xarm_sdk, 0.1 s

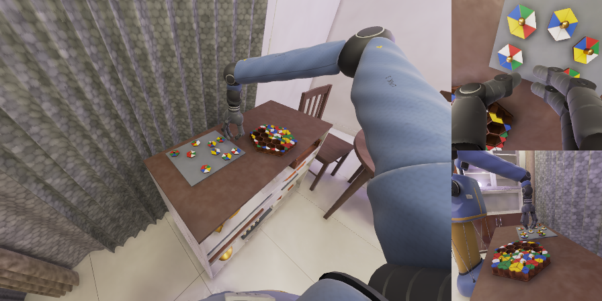R 859 -187 96, 0 1 -100, 68 74 1, 16, tips 0 -20 176, 15 18 178, -15 18 178. Base. Head -10 42. Camera 140 -20 662, 73 -13 -67, -17 -98 0
arm.set_servo_cartesian([858.6, -187.0, 95.8, 179.6, -0.1, 137.5])
arm.set_gripper_position(89)
arm.move_thumb(0.0, -20.2, 176.4)
arm.move_index(15.2, 18.3, 178.1)
arm.move_middle(-15.2, 18.3, 177.9)
base.move(0.0, 0.0, 0.0)
head.move(-10.0, 42.1)

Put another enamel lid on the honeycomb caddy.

arm.set_servo_cartesian([850.3, -124.9, 94.4, 179.4, -0.3, 137.6])
arm.set_gripper_position(88)
arm.move_thumb(0.0, -20.3, 176.3)
arm.move_index(15.2, 18.5, 178.1)
arm.move_middle(-15.2, 18.0, 178.0)
base.move(0.1, 0.0, 0.0)
